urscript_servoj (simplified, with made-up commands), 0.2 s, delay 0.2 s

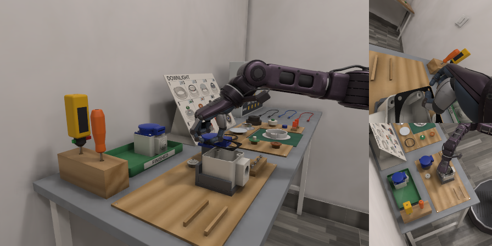R joints 86 31 -80 91 93 -55 -10, 541 23 107, 4 12 -99, 39 91 12, 8, tips 14 24 91, 15 52 92, 5 38 53, -9 35 47, -18 35 43. Torso joints 546. Base. Camera 131 372 283, 80 -56 -23, -57 -82 0
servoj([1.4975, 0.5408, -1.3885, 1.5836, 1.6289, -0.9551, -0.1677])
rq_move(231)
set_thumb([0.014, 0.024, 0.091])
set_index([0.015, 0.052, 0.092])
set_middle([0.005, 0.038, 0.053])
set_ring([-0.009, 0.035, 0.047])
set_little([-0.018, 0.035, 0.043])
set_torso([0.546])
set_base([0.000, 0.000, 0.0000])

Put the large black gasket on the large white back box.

servoj([1.4745, 0.5512, -1.3985, 1.6013, 1.5933, -0.9212, -0.1202])
rq_move(255)
set_thumb([0.014, 0.030, 0.088])
set_index([0.016, 0.044, 0.088])
set_ring([-0.008, 0.035, 0.048])
set_little([-0.018, 0.034, 0.043])
set_base([0.000, 0.000, 0.0001])
